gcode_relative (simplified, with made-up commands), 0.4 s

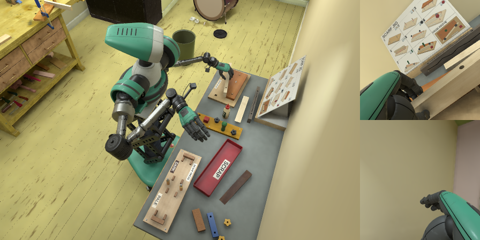R 478 -298 481, 81 -14 -57, 32 -71 63, 96, tips 15 -12 123, 21 106 124, 4 106 125, -13 107 122, -28 104 102. L 389 465 82, 35 10 -93, -92 -15 -36, 19, tips 15 -30 124, 21 -64 125, 4 -64 125, -12 -65 122, -27 -63 109. Base. Camera 627 -888 1375, -25 54 -81, 91 42 0

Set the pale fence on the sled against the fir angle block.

T2 G91 G1 X-0.1 Y0.0 Z-0.5 A-0.1 B0.3 C0.0 S4.6
